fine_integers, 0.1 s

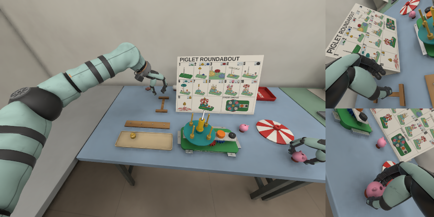R 513 -419 34, 0 0 -100, 86 51 0, 28, tips 13 17 104, 20 57 105, 6 57 105. L 674 133 169, 0 1 -100, -62 78 1, 26, tips 12 -20 105, 20 -59 106, 5 -59 106. Base. Head 11 26. Camera 227 16 472, 73 17 -66, 18 -98 -5
51335,-41874,3354,-15476,-27301,52,2754,1259,1702,10448,2041,5747,10548,556,5686,10537,67409,13268,16943,10312,-29672,-114,2613,1240,-2001,10465,2029,-5882,10555,525,-5865,10552,0,0,0,1895,4566

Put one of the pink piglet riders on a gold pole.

50965,-40833,6340,-15704,-27149,49,1294,1360,2573,10344,1977,5303,10460,533,5250,10395,67478,13282,16919,10310,-29668,-104,2655,1253,-1975,10468,2067,-5948,10557,528,-5873,10549,2,-5,-2,1895,4568
